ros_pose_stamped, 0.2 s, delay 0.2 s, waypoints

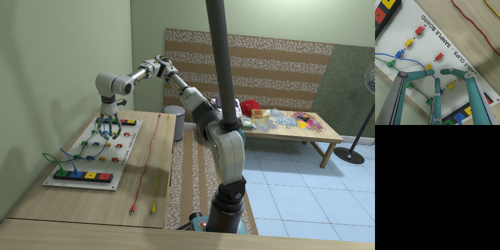R 558 -286 94, 3 -10 -99, -3 99 -10, 18, tips 0 -15 199, 13 7 200, -13 8 200. Base. Camera 466 719 732, -25 -83 -49, -97 24 8
pose: {position: {x: 0.5580, y: -0.2856, z: 0.0940}, orientation: {x: -0.016, y: 0.998, z: -0.050, w: 0.016}}
gripper: {position: 0.0178}
thumb: {thumb_x: 0.0000, thumb_y: -0.0151, thumb_z: 0.1994}
index: {index_x: 0.0134, index_y: 0.0073, index_z: 0.1998}
middle: {middle_x: -0.0134, middle_y: 0.0080, middle_z: 0.1995}
base: {forward: 0.0000, left: 0.0000, turn_left: 0.000}

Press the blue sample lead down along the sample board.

pose: {position: {x: 0.5802, y: -0.3631, z: 0.0540}, orientation: {x: 0.194, y: 0.970, z: -0.138, w: 0.045}}
thumb: {thumb_x: 0.0000, thumb_y: -0.0144, thumb_z: 0.1996}
index: {index_x: 0.0128, index_y: 0.0075, index_z: 0.1998}
middle: {middle_x: -0.0134, middle_y: 0.0081, middle_z: 0.1995}
base: {forward: 0.0001, left: -0.0003, turn_left: 0.000}
